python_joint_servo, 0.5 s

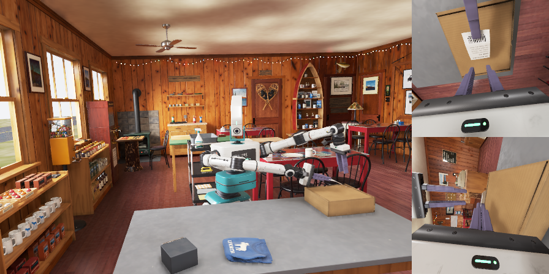R joints 95 -5 -104 63 -55 5 66, 583 300 180, 35 90 -26, -9 -25 -96, 0. L joints 114 26 -104 34 -86 103 -107, 621 387 226, 7 18 -98, -93 37 0, 36. Torso joints 255. Base. Camera 1636 -1079 672, -88 46 -13, 47 88 -4
right.servo_j([1.656, -0.084, -1.818, 1.106, -0.967, 0.087, 1.149])
right.gripper.move(0.000)
left.servo_j([1.990, 0.447, -1.816, 0.585, -1.504, 1.798, -1.869])
left.gripper.move(0.036)
torso.move(0.255)
base.move(0.000, 0.000, 0.000)

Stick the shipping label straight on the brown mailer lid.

right.servo_j([1.654, -0.080, -1.817, 1.108, -0.968, 0.088, 1.146])
left.servo_j([1.988, 0.441, -1.816, 0.578, -1.504, 1.798, -1.870])
base.move(0.003, 0.000, 0.025)
